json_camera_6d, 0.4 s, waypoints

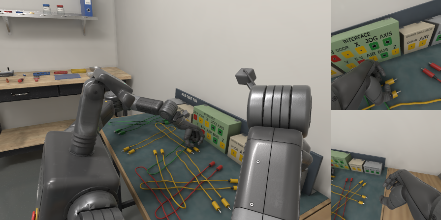R 217 108 468, -16 66 74, 95 -9 29, 25, tips 15 27 124, 21 66 125, 4 67 125, -12 68 122, -28 69 109. L 144 173 1002, 18 98 3, -84 17 -52, 13, tips 17 -27 107, 17 -67 108, 6 -43 74, -10 -40 66, -21 -39 59. Base. Camera 531, 2 -94 -35
{"right": {"position": [0.217, 0.108, 0.468], "rotation": [-0.251, -0.750, 0.612, 0.954, -0.086, 0.286], "gripper": 0.025, "thumb": [0.015, 0.027, 0.124], "index": [0.021, 0.066, 0.125], "middle": [0.004, 0.067, 0.125], "ring": [-0.012, 0.068, 0.122], "little": [-0.028, 0.069, 0.109]}, "left": {"position": [0.144, 0.173, 1.002], "rotation": [0.512, -0.066, -0.856, -0.840, 0.171, -0.515], "gripper": 0.013, "thumb": [0.017, -0.027, 0.107], "index": [0.017, -0.067, 0.108], "middle": [0.006, -0.043, 0.074], "ring": [-0.010, -0.040, 0.066], "little": [-0.021, -0.039, 0.059]}, "base": [0.000, 0.000, 0.000]}

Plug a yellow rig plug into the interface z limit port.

{"right": {"position": [0.216, 0.107, 0.468], "rotation": [-0.251, -0.750, 0.612, 0.954, -0.087, 0.286], "gripper": 0.025, "thumb": [0.015, 0.027, 0.125], "index": [0.021, 0.067, 0.125], "middle": [0.004, 0.067, 0.126], "ring": [-0.012, 0.068, 0.122], "little": [-0.028, 0.069, 0.109]}, "left": {"position": [0.156, 0.190, 1.007], "rotation": [0.513, -0.068, -0.856, -0.839, 0.173, -0.516], "gripper": 0.014, "thumb": [0.017, -0.027, 0.107], "index": [0.017, -0.067, 0.108], "middle": [0.006, -0.044, 0.074], "ring": [-0.010, -0.040, 0.066], "little": [-0.021, -0.039, 0.059]}, "base": [0.000, 0.000, 0.000]}
